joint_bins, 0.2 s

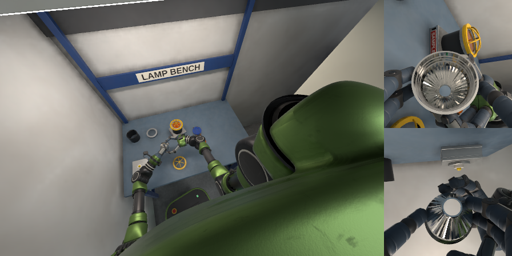R joints 8 -5 74 98 -49 152, 490 -56 126, 14 97 -19, -99 15 0, 50, tips 0 -34 145, 12 29 146, -12 37 147. L joints -13 -9 78 117 -61 36, 484 -41 134, 58 -69 -43, -7 -57 82, 73, tips 0 45 145, 12 -45 147, -12 -45 147. Torso joints 781. Base. Camera 92 -34 953, 46 -26 -85, -49 -87 0

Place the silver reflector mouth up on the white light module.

128 128 128 128 128 128 71 128 128 128 128 128 128 128 128 128 128 128 128 128 128 128 130 128 126 128 128 130 128 128 130 128 128 128 128 128
